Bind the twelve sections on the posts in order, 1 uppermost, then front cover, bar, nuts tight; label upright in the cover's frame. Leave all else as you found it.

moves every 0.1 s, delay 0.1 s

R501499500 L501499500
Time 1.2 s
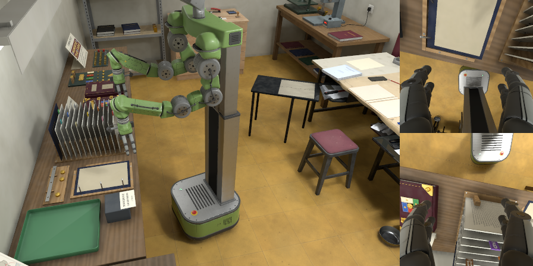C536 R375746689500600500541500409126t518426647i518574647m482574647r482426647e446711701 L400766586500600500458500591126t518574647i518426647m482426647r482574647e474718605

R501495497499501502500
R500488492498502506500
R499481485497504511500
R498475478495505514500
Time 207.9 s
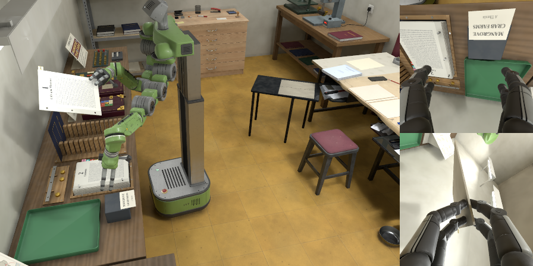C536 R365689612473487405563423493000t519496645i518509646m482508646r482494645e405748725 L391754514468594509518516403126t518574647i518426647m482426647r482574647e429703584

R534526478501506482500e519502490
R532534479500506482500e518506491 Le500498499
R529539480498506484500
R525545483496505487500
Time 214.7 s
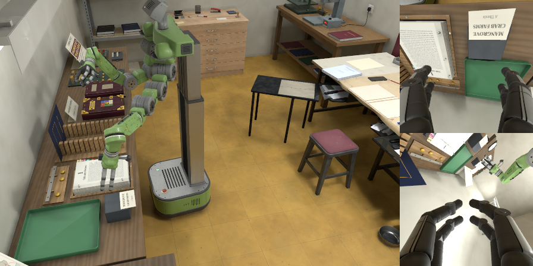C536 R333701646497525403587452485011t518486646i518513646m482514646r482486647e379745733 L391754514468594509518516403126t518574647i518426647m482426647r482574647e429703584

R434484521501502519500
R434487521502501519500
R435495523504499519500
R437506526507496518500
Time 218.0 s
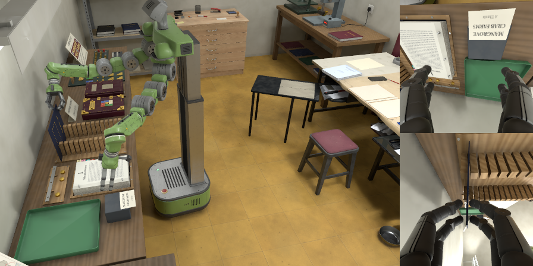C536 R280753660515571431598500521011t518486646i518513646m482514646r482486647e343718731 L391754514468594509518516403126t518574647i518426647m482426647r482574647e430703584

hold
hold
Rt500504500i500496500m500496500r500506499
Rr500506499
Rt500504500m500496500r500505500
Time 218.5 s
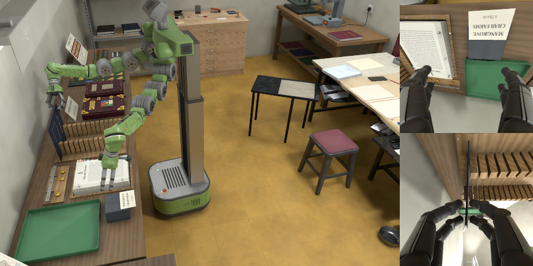C536 R280753660515571431598500521010t518487646i518513646m482513646r482487647e343718731 L391754514468594509518516403126t518574647i518426647m482426647r482574647e430703584

Rt500504500i500496500m500495500r500504500
Rt500504500i500501500r500504500
Rt500504500i500501500m500495500r500505500
R502499502t500504498i500492497m500492497r500507497
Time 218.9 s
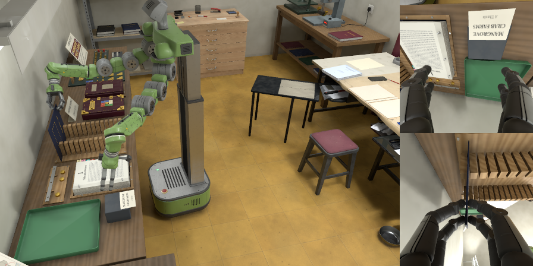C536 R280753660515571431598500521002t518492646i518510647m482509647r482492647e343718731 L391754514468594509518516403126t518574647i518426647m482426647r482574647e430703584

R503499502t500515491i500475487m500475486r500524486
R504494501498500499500t500525484i500462475m500462473r500537473
R504483498494500498500t500528481i500460471m500459468r500540468
R504470495489500498500t500527482i500461472
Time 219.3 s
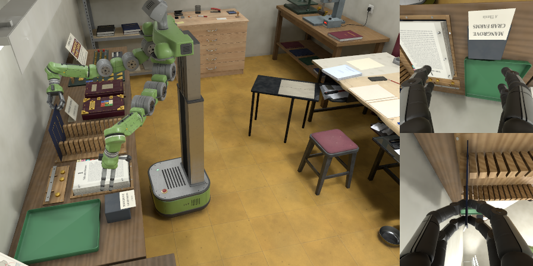C536 R281753660515570430598500521000t518495645i518507645m482507646r482494646e344719731 L391754514468594509518516403126t518574647i518426647m482426647r482574647e430703584

R504460492484500497500i500462472
R504455490482500496500
R504452489480500496500r500539469
R505450489479500495500
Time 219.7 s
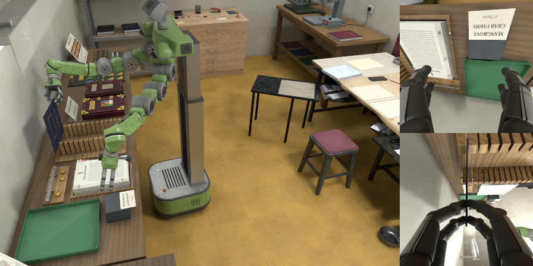C536 R282738656518555418598500521000t518495645i518507645m482506646r482494646e343717733 L391754514468594509518516403126t518574647i518426647m482426647r482574647e430703584

R505451489479500495500
R504450489480500495500
R505451488480500496500
R505451488479500496500
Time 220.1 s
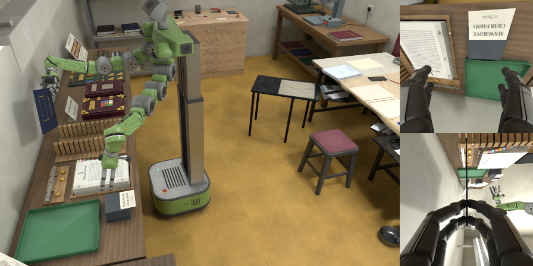C536 R283717650520529407598499521000t518495645i518507645m482506646r482494646e342715734 L391754514468594509518516403126t518574647i518426647m482426647r482574647e430703584

R505452488479500495500
R505452488479500495500
R506452488479500495500
R510453486480501494500
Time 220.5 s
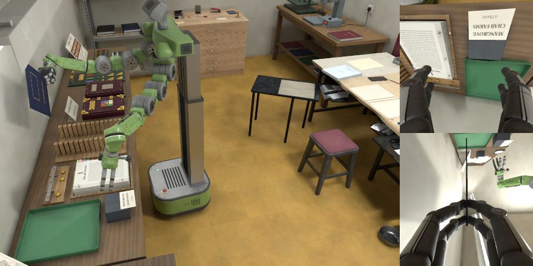C536 R285696644521501402598499521000t518495645i518507645m482506646r482494646e342714732 L391754514468594509518516403126t518574647i518426647m482426647r482574647e430703584

R517458484482502492500
R529468481486504488500
R540480480490505484500
R549494480495506482500
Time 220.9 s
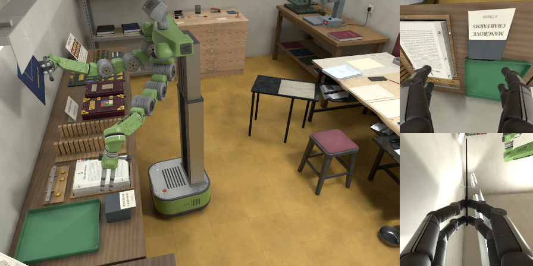C536 R293678635515474405598490518000t518495645i518507645m482506646r482494646e351725726 L391754514468594509518516403126t518574647i518426647m482426647r482574647e430703584

R553503481499506482500
R554508482501505482500
R554510482502505481500
R553510482502505481500
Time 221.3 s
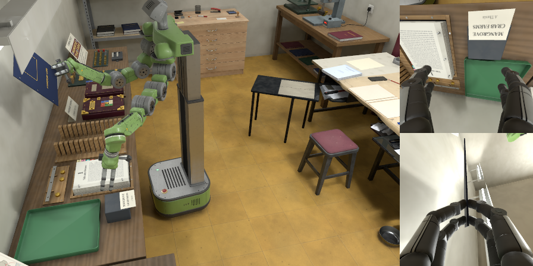C536 R314679626499472404593464510000t518495645i518507645m482506646r482494646e369741724 L391754514468594509518516403126t518574647i518426647m482426647r482574647e430703584

R553510482502505482500
R553510482502505482500t500525484i500461472m500459468r500539470
R552510482502505482500
R552510482502505482500
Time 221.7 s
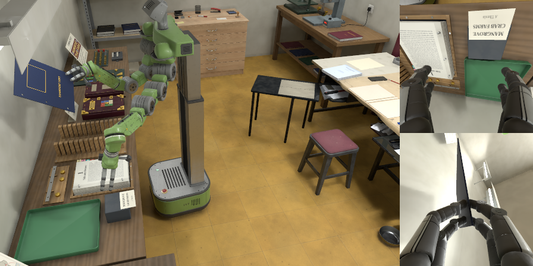C536 R333683619486477404582443502000t518496644i518508646m482507646r482495645e383747723 L391754514468594509518516403126t518574647i518426647m482426647r482574647e430703584

R553511482503505481500e535503495
R552513482503505481500e532503493
R551516482502506482500e531502495 Le500500500
R549522482501506483500i500460470m500459466
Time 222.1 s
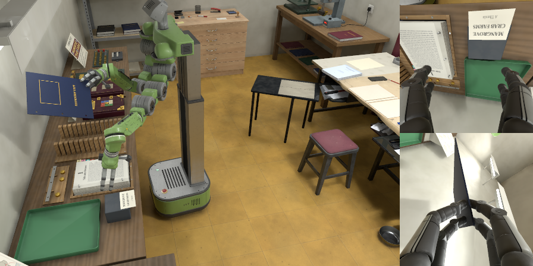C536 R354689611474487404564423493000t518496644i518508646m482507646r482495645e398748722 L391754514468594509518516403126t518574647i518426647m482426647r482574647e429703584

R548526483500506483500
R544532484499505484500
R539536486498505486500
R534542487497504488500
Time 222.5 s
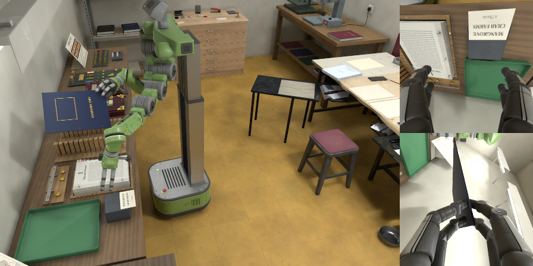C536 R376702602463496407540409488000t518496644i518508646m482507646r482495645e412751721 L391754514468594509518516403126t518574647i518426647m482426647r482574647e429703584

R529547489496504490500
R524550491495504491500
R519553493494504493500
R514554494493503496500
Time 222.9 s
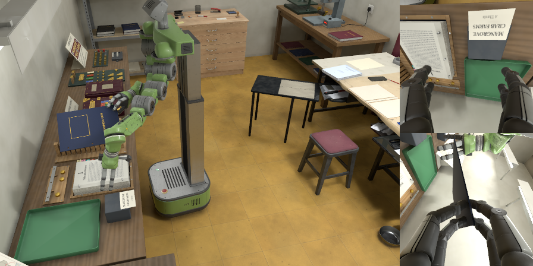C536 R387722597457498410525404491000t518496644i518508646m482507646r482495645e417759723 L391754514468594509518516403126t518574647i518426647m482426647r482574647e429703584

R510556496493503498500
R505556498493503499500
R502556499492503500500t500524485m500458466r500538472
R500557499492503500500
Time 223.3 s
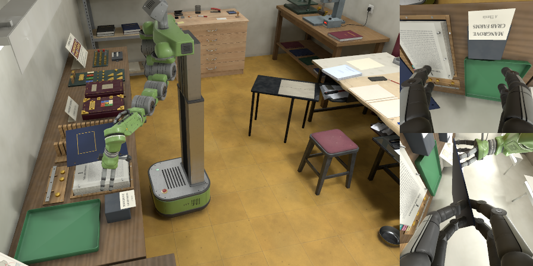C536 R390743595453492412521402497000t518496644i518508646m482507646r482495645e419765726 L391754514468594509518516403126t518574647i518426647m482426647r482574647e429703584

R500556499492503500500
R500553500492503501500
R501549500493502501500
R502540500494501501500
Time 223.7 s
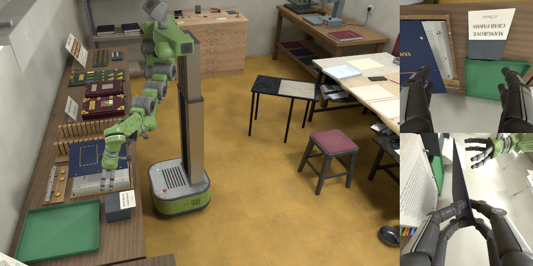C536 R389770594449482416522403507000t518496644i518508646m482507646r482495645e419770723 L391754514468594509518516403126t518574647i518426647m482426647r482574647e429703584

R501529500495501500500
R501517501
R501506502498500500500
R500500502
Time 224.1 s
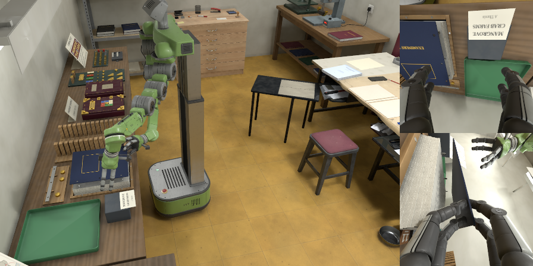C536 R390781593448478418521403512000t518496644i518508646m482507646r482495645e420768718 L391754514468594509518516403126t518574647i518426647m482426647r482574647e429703584

hold
hold
R500500502501500500500
R500503502503500500500
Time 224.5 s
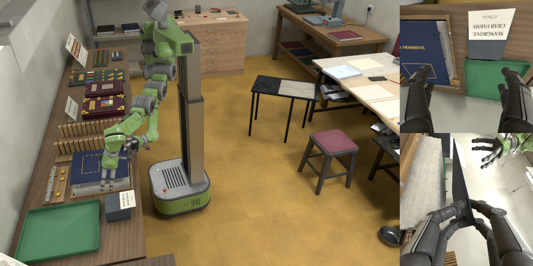C536 R390781593448478418521403512000t518496644i518508646m482507646r482495645e420768718 L391754514468594509518516403126t518574647i518426647m482426647r482574647e429703584

R500506503503500500500t500523486i500460469m500458465
R500507503502500500500
R501508502502500500500
R501506501503501499500
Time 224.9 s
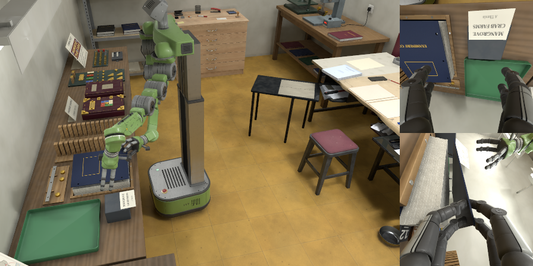C536 R389785594448482417520402508000t518496644i518508646m482507646r482495645e420768719 L391754514468594509518516403126t518574647i518426647m482426647r482574647e429703584

R500502501506502498500
R499498501509502496500
R500495501512502493500
R501494501515502492500
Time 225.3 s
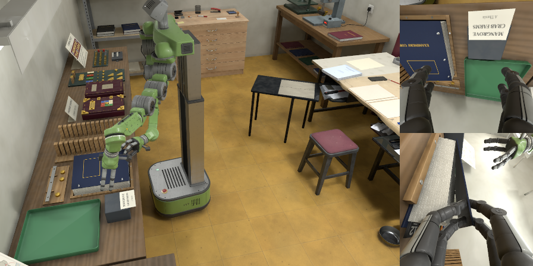C536 R389786594446491416517401499000t518496644i518508646m482507646r482495645e420769720 L391754514468594509518516403126t518574647i518426647m482426647r482574647e429703584

R501495501516503491500
R501498501516503490500
R502501501514503489500
R501503501512503489500
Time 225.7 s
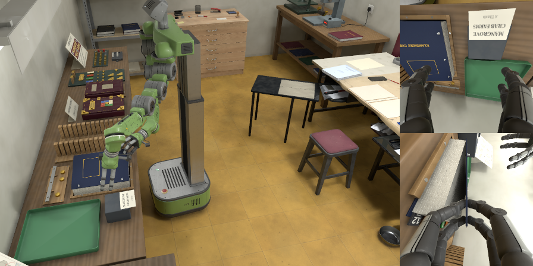C536 R389785594444516419503403478000t518495645i518507645m482506646r482494646e420768722 L391754514468594509518516403126t518574647i518426647m482426647r482574647e429703584

R501504501509502491500t500525484i500462471r500539470
R501503501507502493500
R501502502i500463473m500460468
hold
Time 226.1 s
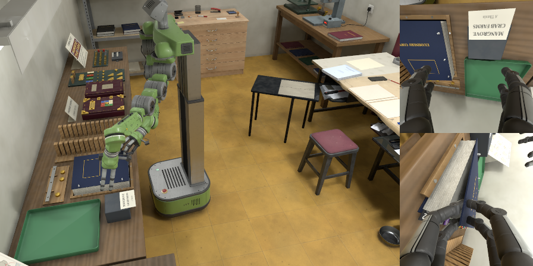C536 R389787594445534424490407465000t518494646i518506644m482505645r482493646e420766719 L391754514468594509518516403126t518574647i518426647m482426647r482574647e429703584

hold
hold
R505497507501500499500t500520489i500470482m500468478r500533479 L504487495498495505500t500497500i500503500m500503500r500497500
R509494513t500507496i500489495m500488494r500512494 L506474486496490511500t500492500i500509500m500509500r500492500
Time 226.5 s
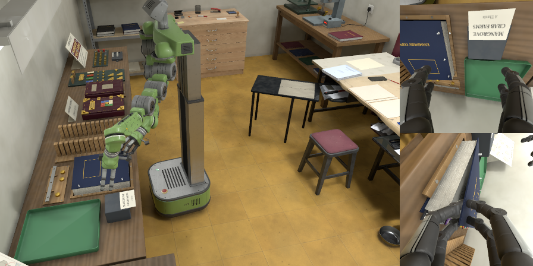C536 R389788594445535424489407464000t518494646i518506644m482505645r482493646e420765719 L391754514468594509518516403126t518574647i518426647m482426647r482574647e429703584

R514485519t500499500i500501500m500499500r500499500 L511461479495487516500t500488500i500512500m500512500r500488500
R518474525500501499500m500500499 L514451479494485520500t500490500i500511500m500511500r500489500
R513470522498503490500t500499499i500502499m500501499r500499499 L517441482493484522500t500492500i500511500m500511500r500489500
R503475512497506481500t500499499i500503500m500502499r500498499 L517439486494485523500t500494500i500511500m500511500r500489500
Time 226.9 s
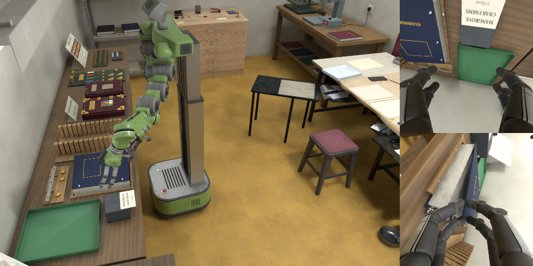C536 R393783599446537425488408463000t519491647i518507645m482507646r482491647e421767724 L394741504449586497532515406108t518562647i518438647m482438647r482562647e437702583

R496486505497507474500t500493500i500509501m500509501r500492500 L515440488495487523500t500495500i500511500m500511500r500489500
R495495502497508471500t500487501i500515502m500514501r500486500 L513442491496489523500t500494500i500511500m500511500r500489500
R496498504497508471500t500483501i500519502m500518501r500483500 L513440498496491523500t500493500i500511500m500511500r500489500
R498495506496507471500t500482500i500520501m500520500r500481500 L514438508496493524500t500492500i500511500m500511500r500489500
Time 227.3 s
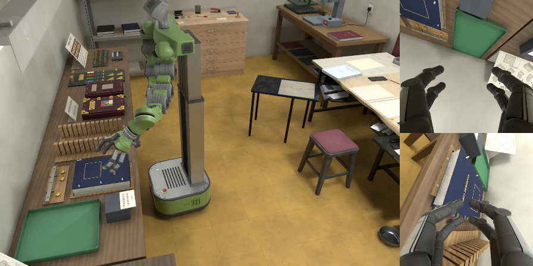C536 R394776603455553428450418472020t518482646i518518646m482517646r482482646e419764723 L400711498424561477544522413084t518553647i518453647m482453647r482547647e449703585

R501491509496506471500t500486500i500515500m500516500r500485500 L514438520497496524500t500492500i500512500m500512500r500489500
R504486509497505471500i500508500m500510500 L512441529499498523500t500491500i500512500m500512500r500488500
R506483510498504470500 L509447537501500522500t500491500i500512500m500512500r500488500
R507480511498502470500i500501500 L505456544503503522500t500491500i500512500m500512500r500488500
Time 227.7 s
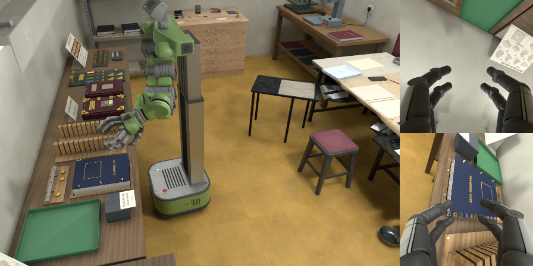C536 R394774605471563428422441480052t518466647i518534646m482534646r482466646e416763723 L405689504412537470542532415063t518544647i518465647m482465647r482536647e455707588

R506473515497501470500 L502468553508505521500t500488500i500513500m500513500r500487500e509530515
R503467520498500470500e493496500 L498482558513506518500t500488500i500506500m500506500r500493500e505534519
R496460530498499471500 L491505556519505514500t500487500i500506500m500506500r500494500
R486456540497499475500 L483525550523504509500t500488500r500496500
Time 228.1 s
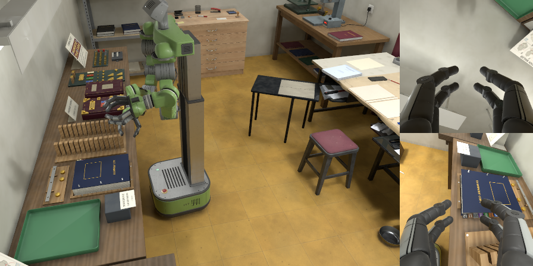C536 R397763611497567426404479484054t518465647i518535647m482535646r482465646e411761723 L406674525404513476527551418036t518531647i518478647m482478647r482522647e458718596

R471462546497502483500 L473537544523505504500t500492498i500514496m500514496r500486496
R459473547499505492500 L464539540520507500500t500498500i500502500m500502500r500498500
R450486545501508500500 L460539538516508498500t500498500
R446495544502510506500 L460538537514508496500
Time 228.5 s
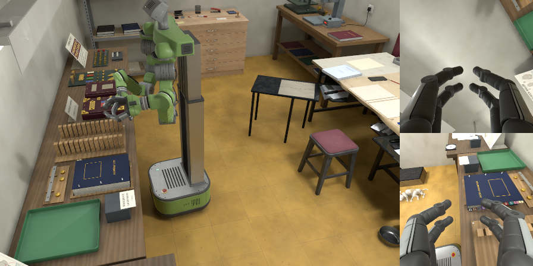C536 R387748629512562423401503487054t518465647i518535647m482535646r482465646e405758731 L396686544402512485519575436016t518519646i518487645m482487645r482513645e453734607

R446501545504511510500 L461537539513509495500i500497500m500497500
R448503547505512511500 L462536541512509494500r500501500
R450505550506512512500 L463535543511508493500
R452507553507512513500 L465535544510508493500
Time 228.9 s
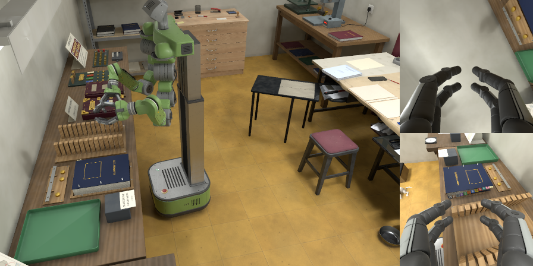C536 R362748649491566426400491504054t518465647i518535647m482535646r482465646e403759741 L377704562402520500518585451020t518518647i518482646m482482646r482517647e443744619

R456508555508512513500 L467534545509508492500
R458509557510512513500 L469534547509509491500
R462510559512512513500 L472534548508508490500
R465510561513512513500 L475534549508508490500
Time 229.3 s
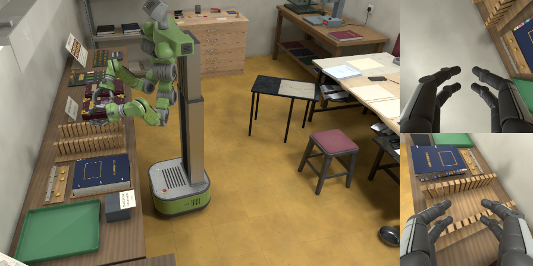C536 R344751672468571437405473517054t518465647i518535647m482535646r482465646e406761749 L364718581406531514523589461020t518518647i518482646m482482646r482518647e438750630

R469510563514512512500e508508513 L479534551507508489500
R472510565516512511500 L482534552506508489500
R476510567517513510500 L485534553505508488500
R480509567518513509500 L488534554505508487500
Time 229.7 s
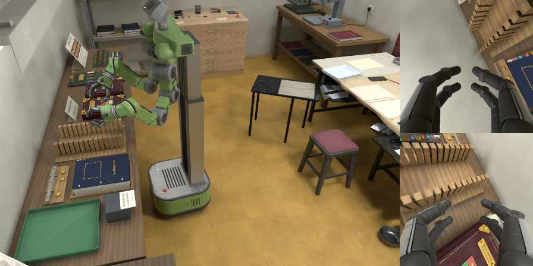C536 R331755699448575458415454525054t518465647i518535647m482535646r482465646e410764754 L355733602414543527533588466020t518518647i518482646m482482646r482518647e436755641

R485508563518512508500 L492535554504508486500
R490507557517510506500 L496534553503508486500
R494504546513508505500 L501532548501507486500
R497503534510506503500 L504529543501506487500
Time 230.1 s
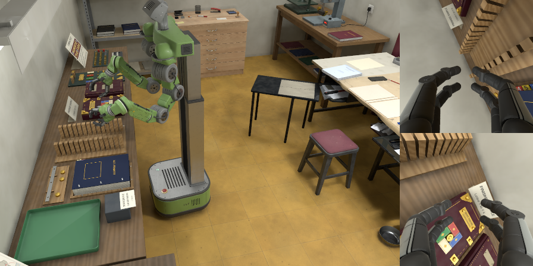C536 R325758721437576481423442525054t518465647i518535647m482535646r482465646e413765757 L352747622425555537545583466020t518518647i518482646m482482646r482518647e437757649

R499502519506504502500 L505523534500505489500
R500501507503502501500 L505516524500504492500
L503508512
hold
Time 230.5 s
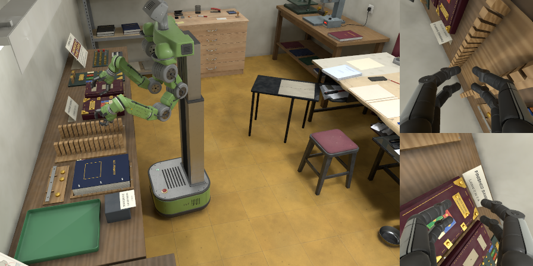C536 R324759731434575492426437524054t518465647i518535647m482535646r482465646e415766758 L354758638438567541555575463020t518518647i518482646m482482646r482518647e440758656

hold
R501499500
hold
hold
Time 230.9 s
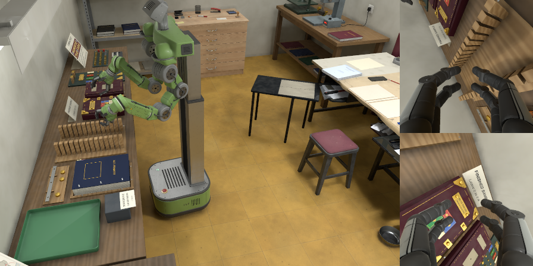C536 R324759731434575492426437524054t518465647i518535647m482535646r482465646e415766758 L354758638438567542555575463020t518518647i518482646m482482646r482518647e440758656

R500500501 L501499501
L502499502
R500500500
L501499501
hold
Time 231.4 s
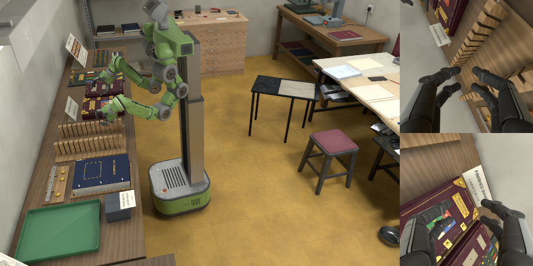C536 R324759730434575492426437524054t518465647i518535647m482535646r482465646e415766758 L355758638438567542555575463020t518518647i518482646m482482646r482518647e440758657

hold
R501497501e497500499 L501497500e501495501
R501491501e496495499 L501492501e501490501
R501483501e495488498 L501484501e499486499
R501480500e496484498 L501480501e498484498
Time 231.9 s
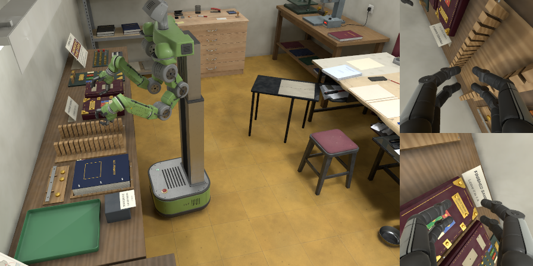C536 R324757731434575492426437524054t518465647i518535647m482535646r482465646e414764757 L354755638438567542555575463020t518518647i518482646m482482646r482518647e440754657

R501482500e498484499 L501482500e499484499
R501484501e499485500 L501484500e500484500
R501486501e501485501 L501485500e500485500
R501486501e501484501 L502485501e500485500
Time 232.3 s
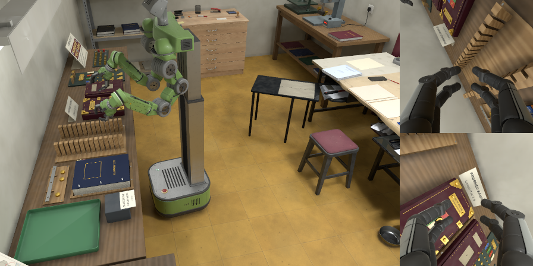C536 R324749731434575492426437524054t518465647i518535647m482535646r482465646e413758757 L354748638438567542555575463020t518518647i518482646m482482646r482518647e440748656

R501485501e500484500 L502484501e500485500
R501484501e499485499 L501484501e500484500
R502484500e499485500 L501485501e500485500
R502485500e500485500 L501486501e500485500
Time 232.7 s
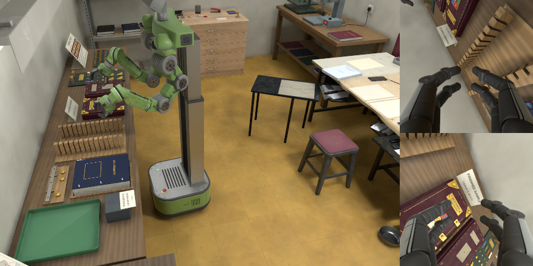C536 R324744731434575492426437524054t518465647i518535647m482535646r482465646e413753757 L355742638438567542555575463020t518518647i518482646m482482646r482518647e440743656

R501485501e500485500 L501485500e500485500
R501485501e500484500 L501484500e499485500
R501487501e501485501 L501486501e500486500
R501492500e503489502 Le501489501
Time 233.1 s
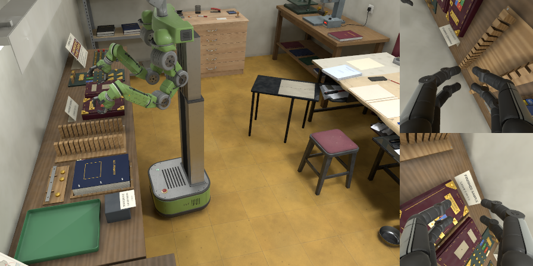C536 R324738731434575492426437524054t518465647i518535647m482535646r482465646e413747757 L355736638438567542555575463020t518518647i518482646m482482646r482518647e440737656

hold
hold
R501500501
hold
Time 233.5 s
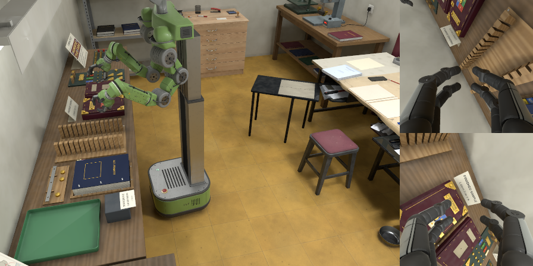C536 R324736730434575492426437524054t518465647i518535647m482535646r482465646e414744757 L355735638438567542555575463020t518518647i518482646m482482646r482518647e440734657

hold
B503503505
B508509515
B514516527
B519524539
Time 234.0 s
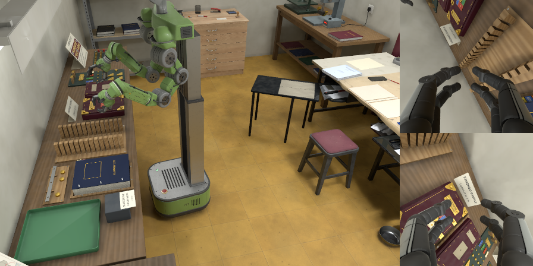C536 R323736726434575490425437522054t518465647i518535647m482535646r482465646e411744752 L356734634437567540556575464020t518518647i518482646m482482646r482518647e441734653

B525531550
B529537559
B532541567
B535546573
